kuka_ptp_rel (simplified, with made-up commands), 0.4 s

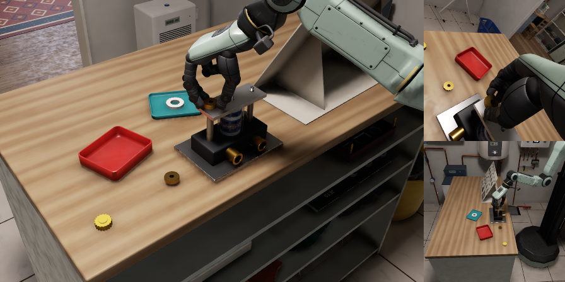R joints -4 10 102 6 -76 -10, 631 82 149, 0 -1 -100, 97 26 0, 19, tips 18 36 148, 31 76 150, 7 74 149, -14 52 68. Torso joints 835. Camera 208 685 628, 45 -64 -62, -81 -58 2

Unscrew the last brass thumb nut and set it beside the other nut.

PTP_REL {A1 6.09, A2 5.62, A3 -7.72, A4 19.03, A5 -8.29, A6 -32.68}
GRIP(4.7)
